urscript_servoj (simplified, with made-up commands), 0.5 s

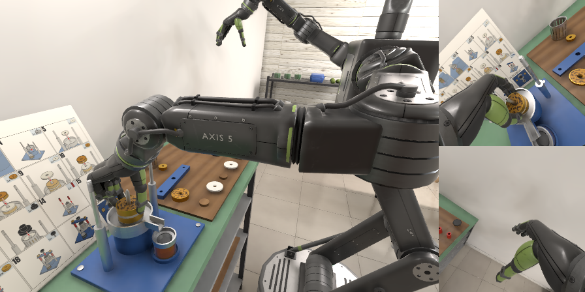R joints 118 43 -84 87 -96 89 -137, 548 -220 415, 0 0 -100, 100 0 0, 96, tips 15 -12 123, 21 106 124, 4 106 125, -13 107 122, -28 104 102. L joints 53 81 -57 82 91 -50 -8, 495 525 114, -1 -3 -100, -100 9 1, 44, tips 15 -15 125, 24 -74 125, 6 -74 125, -10 -43 56, -22 -42 51. Torso joints 455. Base. Camera 193 816 416, 32 -85 -41, -93 -37 4
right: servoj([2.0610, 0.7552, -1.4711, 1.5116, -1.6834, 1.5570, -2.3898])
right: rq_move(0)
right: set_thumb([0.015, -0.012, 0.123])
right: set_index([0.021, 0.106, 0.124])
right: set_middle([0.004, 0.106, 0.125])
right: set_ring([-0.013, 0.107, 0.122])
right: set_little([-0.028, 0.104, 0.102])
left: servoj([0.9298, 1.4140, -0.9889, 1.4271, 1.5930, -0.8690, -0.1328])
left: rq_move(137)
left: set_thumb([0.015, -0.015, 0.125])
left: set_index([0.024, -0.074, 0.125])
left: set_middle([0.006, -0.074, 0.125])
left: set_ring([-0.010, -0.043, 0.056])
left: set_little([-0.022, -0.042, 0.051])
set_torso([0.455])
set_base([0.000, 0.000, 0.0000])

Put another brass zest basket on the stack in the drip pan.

left: rq_move(96)
left: set_thumb([0.015, -0.009, 0.125])
left: set_index([0.024, -0.084, 0.125])
left: set_middle([0.007, -0.084, 0.125])
left: set_ring([-0.010, -0.041, 0.062])
left: set_little([-0.022, -0.040, 0.055])
set_base([0.000, 0.000, -0.0003])
